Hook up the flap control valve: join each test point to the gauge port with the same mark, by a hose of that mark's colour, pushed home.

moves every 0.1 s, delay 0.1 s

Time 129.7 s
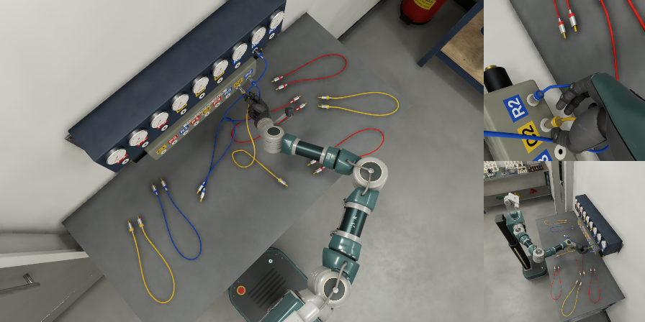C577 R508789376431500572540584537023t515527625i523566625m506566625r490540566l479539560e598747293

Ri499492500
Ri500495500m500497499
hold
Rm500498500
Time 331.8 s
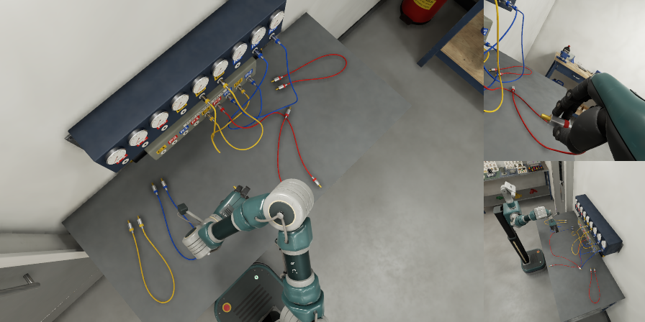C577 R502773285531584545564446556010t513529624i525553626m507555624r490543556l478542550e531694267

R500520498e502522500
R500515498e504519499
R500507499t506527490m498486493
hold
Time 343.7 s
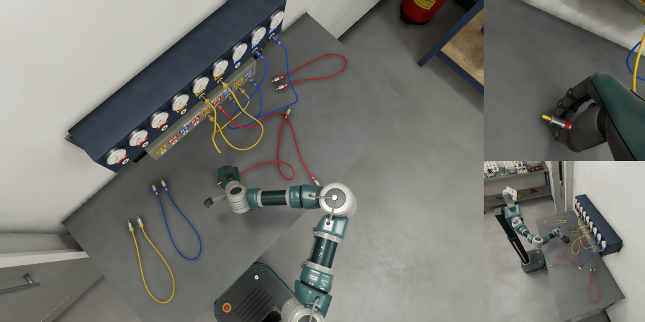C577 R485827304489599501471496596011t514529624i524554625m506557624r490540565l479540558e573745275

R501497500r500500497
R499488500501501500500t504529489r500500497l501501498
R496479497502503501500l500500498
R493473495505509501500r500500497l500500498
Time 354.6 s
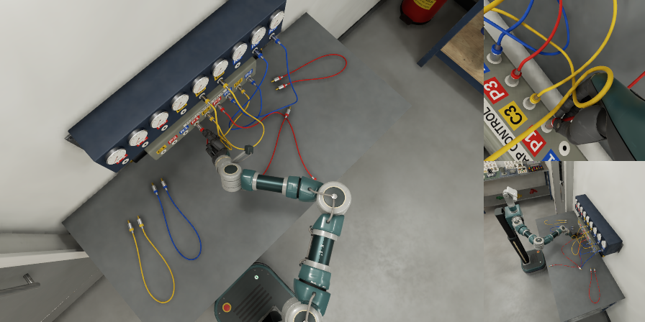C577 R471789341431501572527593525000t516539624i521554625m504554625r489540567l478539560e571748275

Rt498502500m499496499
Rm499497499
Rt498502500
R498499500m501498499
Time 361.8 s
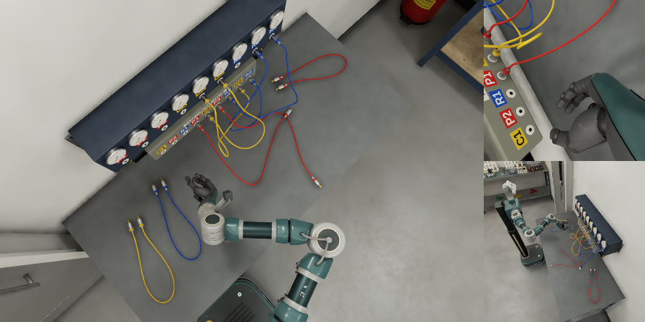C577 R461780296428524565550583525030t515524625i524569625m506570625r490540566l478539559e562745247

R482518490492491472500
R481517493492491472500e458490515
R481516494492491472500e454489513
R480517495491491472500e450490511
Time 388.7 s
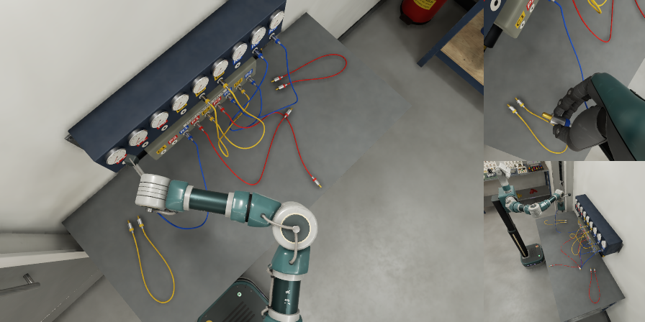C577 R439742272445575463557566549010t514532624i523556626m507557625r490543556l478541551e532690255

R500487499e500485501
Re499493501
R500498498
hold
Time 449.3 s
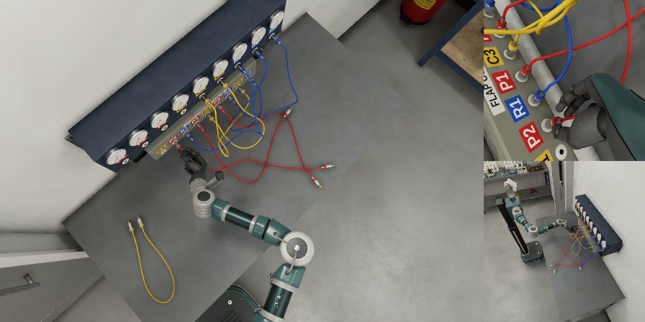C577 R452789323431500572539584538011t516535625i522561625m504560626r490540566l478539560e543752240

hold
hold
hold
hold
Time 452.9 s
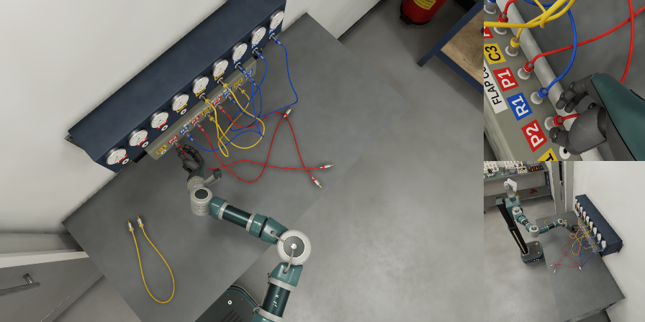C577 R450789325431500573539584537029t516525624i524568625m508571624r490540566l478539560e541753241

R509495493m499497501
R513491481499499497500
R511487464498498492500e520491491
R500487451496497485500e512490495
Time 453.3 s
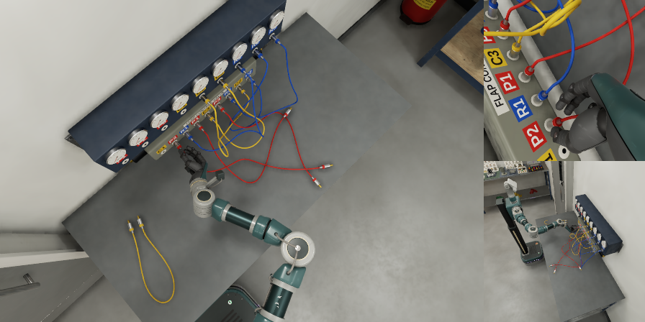C577 R454787320431502572541583537024t516527624i524567626m506567626r490540566l478539560e547751238

R486493448494495479500m500498499e495490504
R475501452491493474500
R470505458490492471500m500496498
R470507463489493471500m499496498
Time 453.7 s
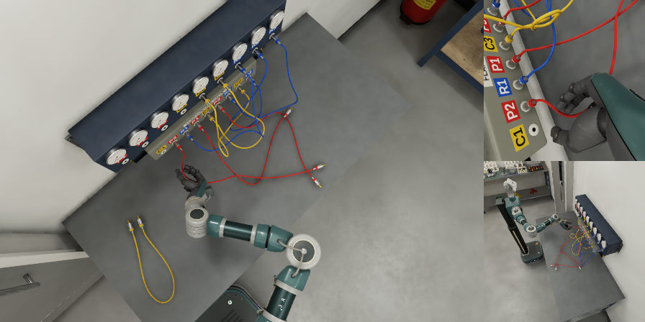C577 R450785303430525567559573534025t516527624i524567626m507569626r490540566l478539560e545748239

R471508467489493471500m500498499e453486515
R471509469488493472500m500500501
R471509471487493472500m500501501
R470511471486493472500
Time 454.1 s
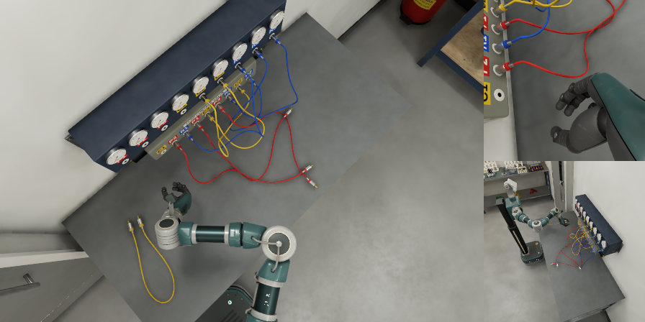C577 R439790289441560554580550532024t516527624i524567626m506565625r490540566l478539560e527743245

R469514472486493472500
R468515472486493473500
R466517471485493474500e432495493
R465521469485493475500e428491486
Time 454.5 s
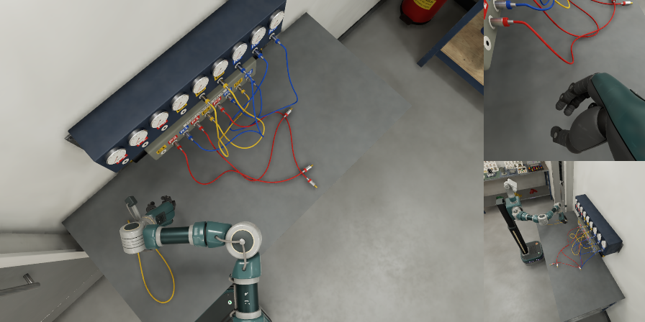C577 R428797278465587535591523534024t516527624i524567626m506566625r490540566l478539560e502740247

R462524467485493476500e423489477
R464526469488494480500e428497473
R468526473492496487500
R478525479496498494500
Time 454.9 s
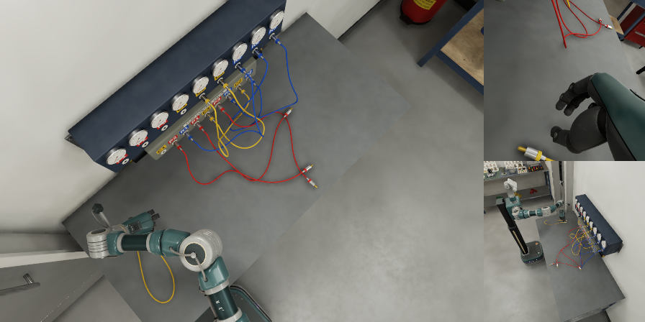C577 R413808263496599513591498540024t516527624i524567626m506566625r490540566l478539560e468739237

R487523486
R493516493
R497508496
R499502498
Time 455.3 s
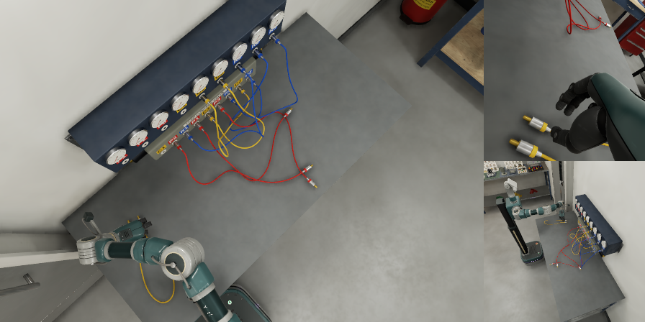C577 R408816259499599511591496541024t516527624i524567626m506566625r490540566l478539560e463743234

hold
hold
hold
R497506504
R495513508
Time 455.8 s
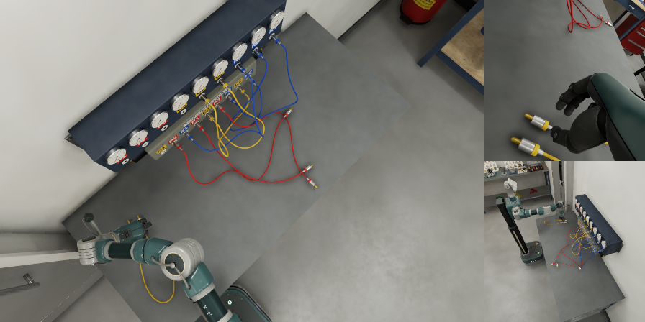C577 R408817259499599511591497541024t516527624i524567626m506566625r490540566l478539560e463743234

R495519509501501499500
R496519506
R498518502
R500515500
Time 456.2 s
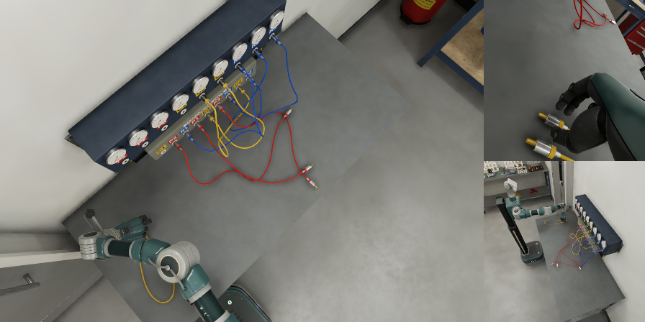C577 R406824262500599511591495541024t516527624i524567626m506566625r490540566l478539560e459749232

R501511499
R500508498
R501507498
hold
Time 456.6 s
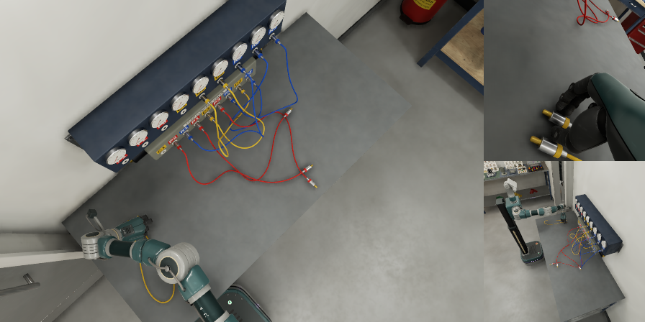C577 R406827263499599512591496541023t515528624i524567626m506566625r490540566l478539560e458751231

R501507499t499499501
Rt499498501
hold
Rt500503500i500494499m500495500
hold
Ri500494500
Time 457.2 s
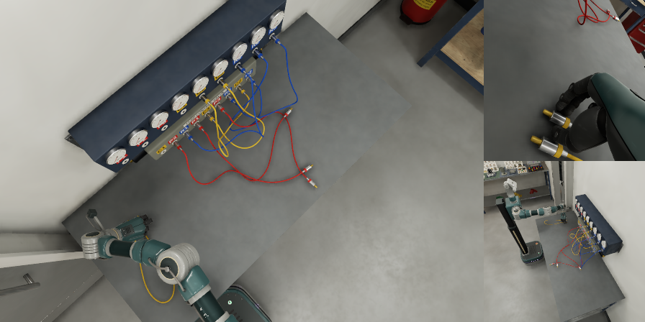C577 R406827263499599512591496541022t515529624i524565626m506566625r490540566l478539560e458751231

Rt500504500i500496500m500496500
Ri500496500m500496500
Ri500495500m500496500
Rt500499500i500497500m500496500
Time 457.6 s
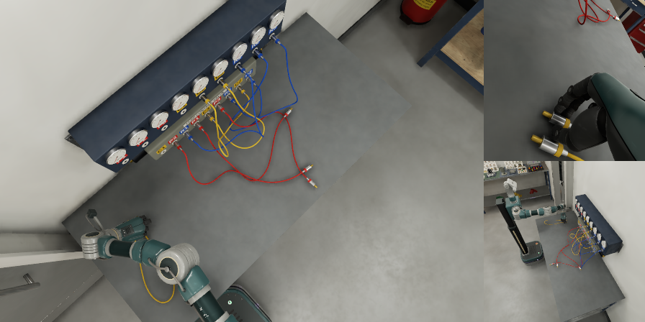C577 R405827263499599512591497541014t515530624i524559625m506560625r490540566l478539560e458751231

Rt501510497i499496498m500497498r500500499l500501499
Rt502521493i498492496m500493496r500500497l501500497
Rt504530488i497489495m499490494
R503503499t503528489m499490495r500500497l501501497
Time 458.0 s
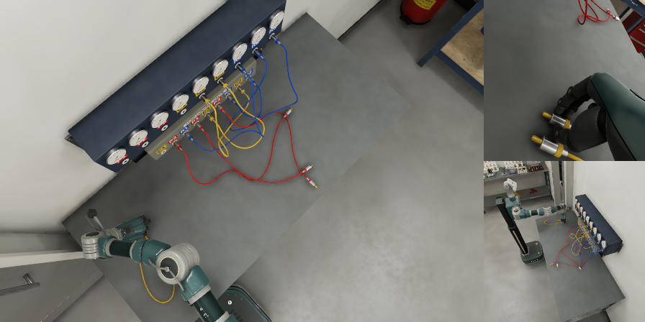C577 R405827263498599511591497541012t515530624i524556625m506558624r490540565l479539559e458751231

R503495499t503527490r500500497l501501497
R505485500t503526490i498488495
R507473502r500500497l500500498
R514465506501499498500l500500498
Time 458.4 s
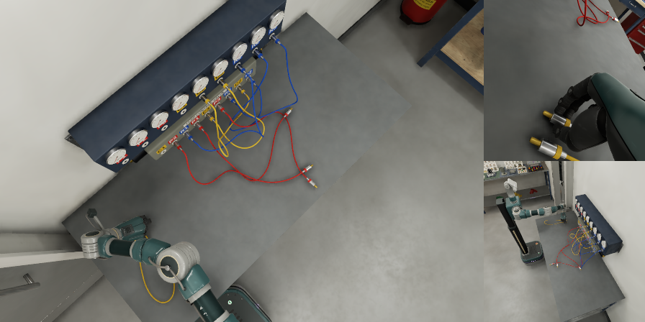C577 R406826263500599511591496541010t515533623i523557625m506558624r490540561l479540555e459750232

R523461512503497495500r500501497l500500498
R531461519505494492500
R535463522506492489500r500501498l500501498
R537467524508492487500
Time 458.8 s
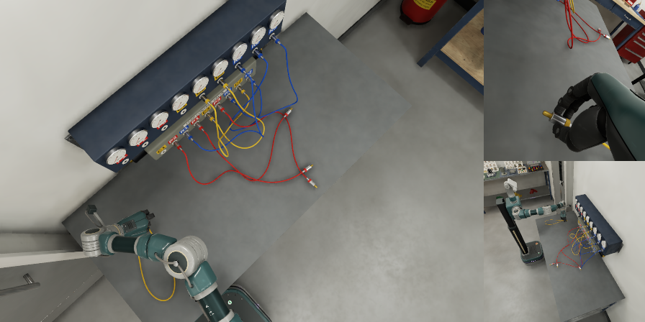C577 R414811268504599515589489544010t515533623i524557625m506558624r490541558l479540553e467740236

R537470525509491486500
R538472526510491486500r499501499l500501499
R539474527510491486500
R539476529510491487500
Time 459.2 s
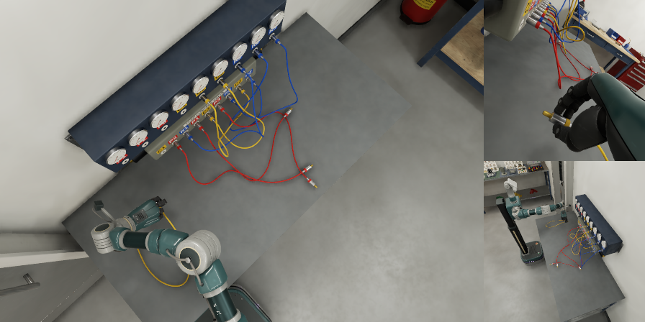C577 R430799279519594528579468552010t515533623i524557625m506558624r490541557l478541551e476731239

R538478531510491488500
R535481532508493491500
R530485532506496494500
R521491529503498497500
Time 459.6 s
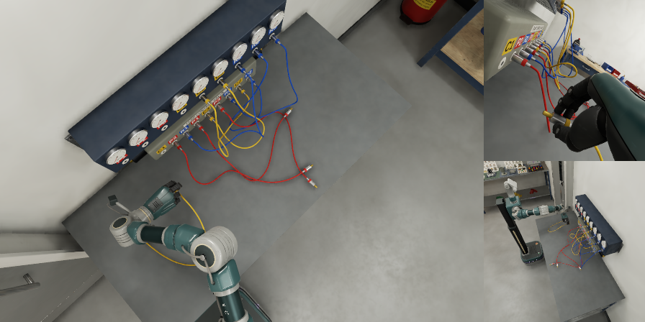C577 R445790293530586542566450556010t515533623i524557625m506558624r490542556l478542551e487725241

R509498524502499498500
R501501516
hold
R500500500
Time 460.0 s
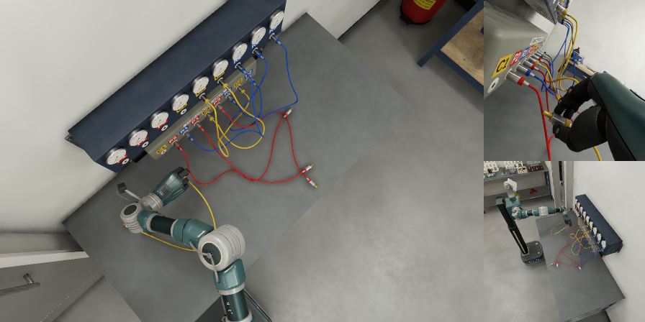C577 R451788304532583545563446555010t515533623i524557625m506558624r490542556l478542551e490725242

hold
hold
hold
hold
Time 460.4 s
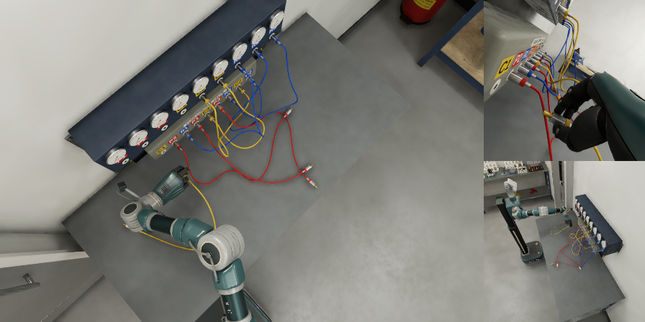C577 R451788304532583546563446555010t515533623i524557625m506558624r490542556l478542551e490726242

R493499505501499501500
R487498512502499501500
R482498517502499500500e483516500
R481498518502499500500
R482499518
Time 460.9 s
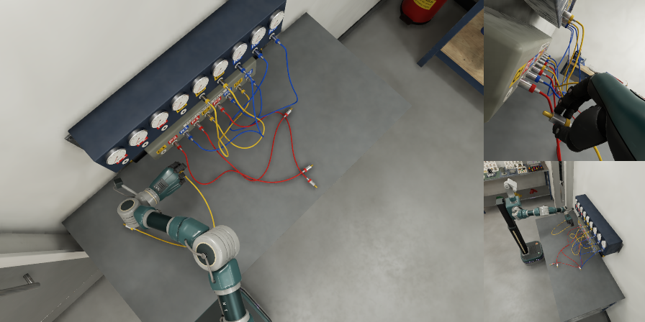C577 R446788308531583547563445555010t515533623i524557625m506558624r490542556l478542551e486728242

R484498516t502525490r500501499e479515497
R487498512e485517498
R491499509e489515499
R494499506e491510498
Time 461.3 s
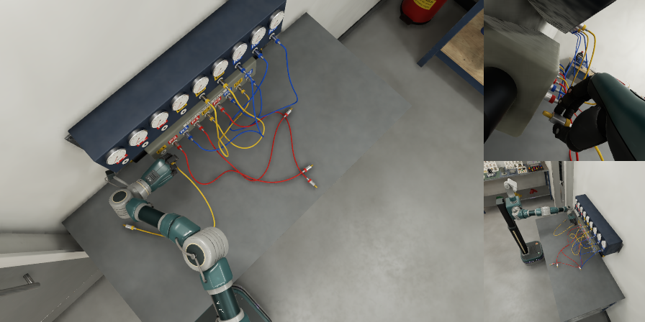C577 R439788315530582548563445555010t515533623i524557625m506558624r490543556l478542551e479734241

R495499504e491508498
R495499502
R497499501
hold
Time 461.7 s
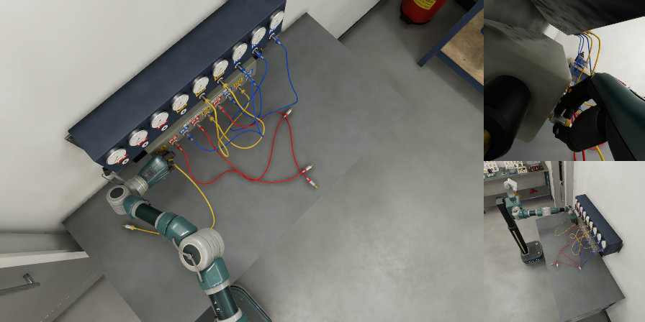C577 R437788318530582548563445555010t515533623i524557625m506558624r490543556l478542551e476737240

hold
hold
R497500499t504534484i497483492m499485492
R496500499t505536482i496481491m499484492
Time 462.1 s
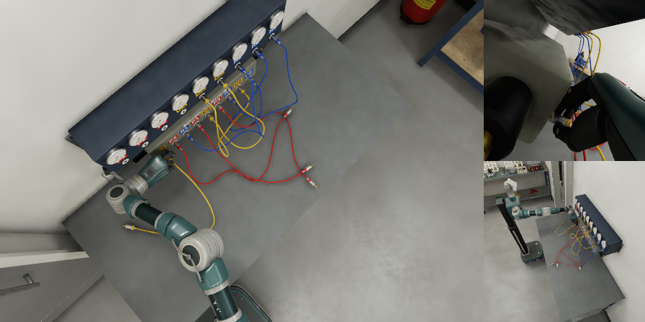C577 R437788318530582548563445555010t514533623i524557625m506558624r490543556l478542551e476737240

R494500500t505538481i496480491m500482491
R494500500
R496500501i502478490m503484492
R497500502i503476489
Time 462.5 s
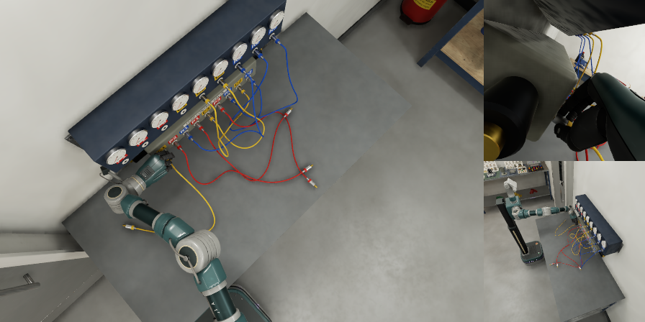C577 R435788319530582548563445555009t512533623i516558625m500556624r490543556l478542551e474738239

R496500502
R495501501t505537481i499478490m503483491
hold
hold
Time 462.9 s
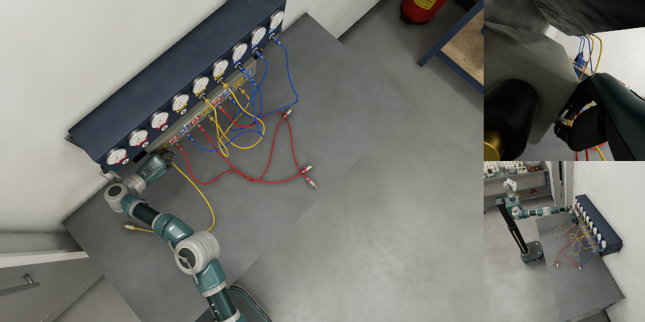C577 R436788319531582548563445554009t512533623i522557625m502557625r490543556l478542551e473739239

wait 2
R498500499t503520493i499489496m503490495
R499499499t501500500i500499500m500499500
R500499499t500499500i500501500m500501500
Rt500499500i499502500m499501500
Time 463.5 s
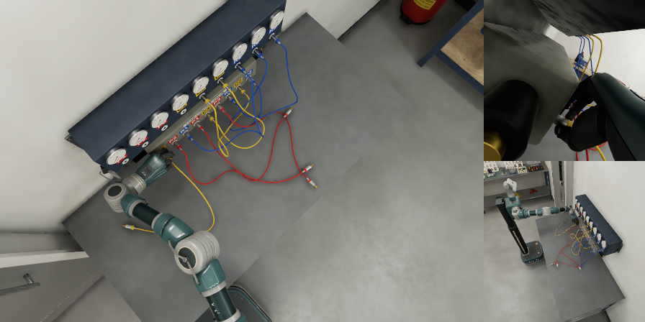C577 R436788320530582548563445554011t511532624i523558626m501558625r490543556l478542551e473739239

Rt500498499i499502499m499501499
R501499496501499501500t501497500i500502500m500502500r500500501
R505499493506496504500t502494501i501507500m502507500r500498504l500499504
R511500489511492508500t503496501i501507500m505508500r500499504l500499503
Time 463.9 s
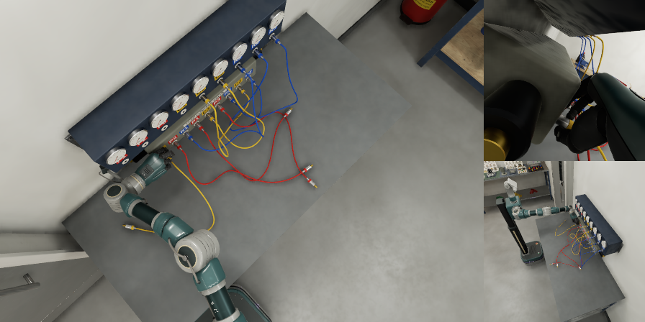C577 R435788320530582549563445555016t511530623i522562625m500561625r490543556l478542551e474738239

R516500486516490516500r500498507l501498506
R517501485517490525500i500501500m503501500l500500503
R513501488514492531500t501500500m502499500r500499505l500500503
R510502491510495534500i500499500r500500502l500500502
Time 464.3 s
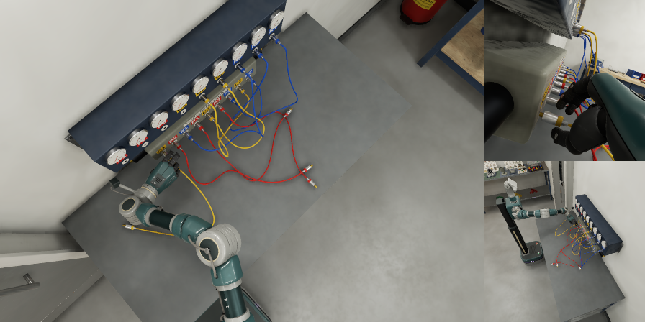C577 R439788316506575566567448552027t514526624i523568625m505569625r490540563l478540556e491733244

R507501494507498536500r500500502
R506502496504500537500
R505502497500502537500l501500501
R505502498498502536500
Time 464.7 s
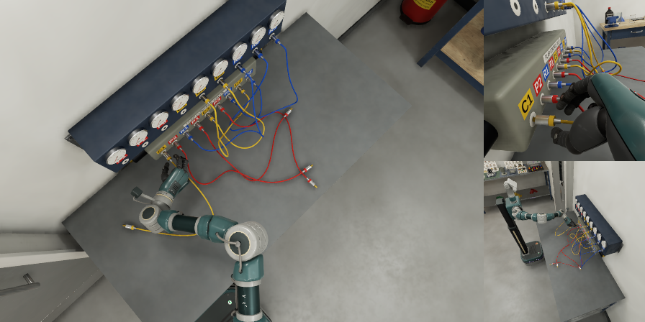C577 R441788314470561573583480551026t515526624i523567625m506567625r490540566l478540558e509735246

R504501498496502536500
R504502498495503536500l500499501
R503502498494503536500
R503502499493503535500
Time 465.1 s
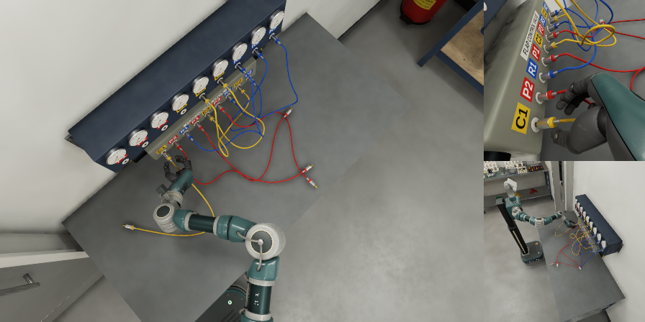C577 R442788314446543572584526548026t515526624i523567625m506567625r490540566l479540559e522740246

R502502499492503535500
R502502499491503535500e524508494
R501503498491503535500
R501502498491503534500
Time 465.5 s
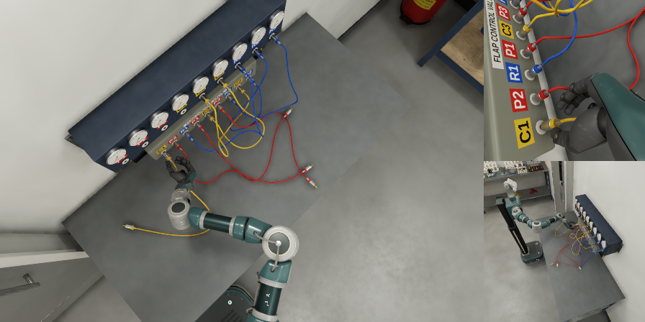C577 R443789314433521571563567539026t515526624i523567625m506567625r490540566l479539560e532744244

R501502499491503530500
R500501499493502523500
R500500499496501513500
R499500498
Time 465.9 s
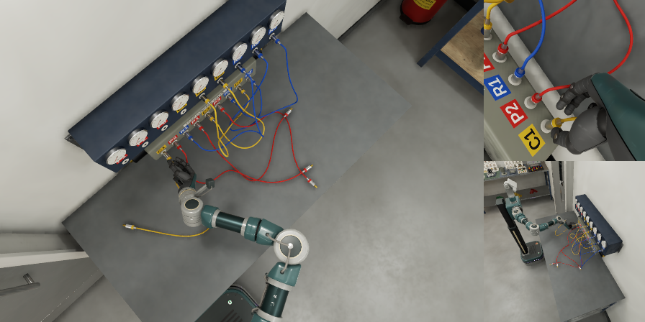C577 R443789314431502573531591527026t515526624i523567625m506567625r490540566l479539560e539748242

hold
hold
hold
Rt501513500i498491500m498489501
hold
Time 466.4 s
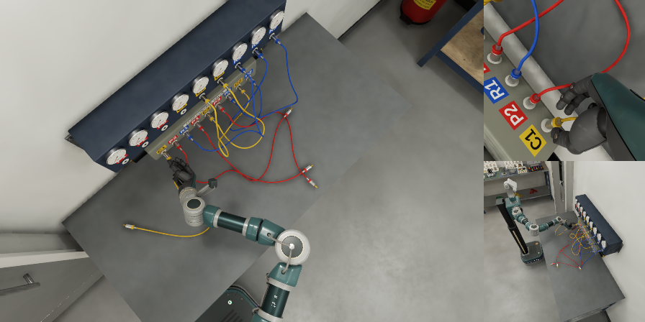C577 R443789314431500573527593526026t515526624i523567625m506567625r490540566l479539560e540748241

Ri498491500m499489500
Ri499493500
hold
Rt500501500
